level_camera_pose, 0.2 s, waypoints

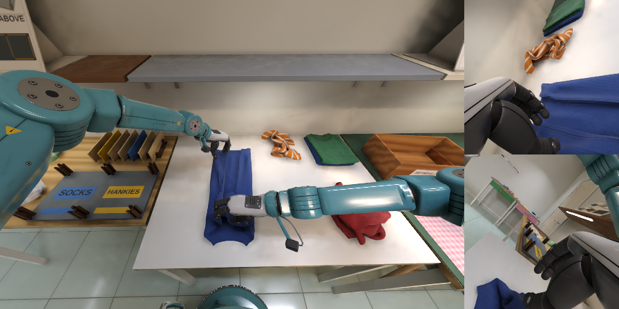R -16 458 186, -46 88 7, -87 -47 14, 32, tips 15 23 124, 21 70 125, 4 70 125. L -48 467 459, 0 100 0, -73 0 -68, 31, tips 15 -24 124, 21 -70 126, 4 -70 125. Base. Head -1 46. Camera 1339, 0 72 70, 100 0 0
R496615297454588507413453514032t500500500i500500500m500500500 L488617365500600500427500432031t500500500i500500500m500500500 B500500500 E500500

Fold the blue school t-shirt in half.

hold
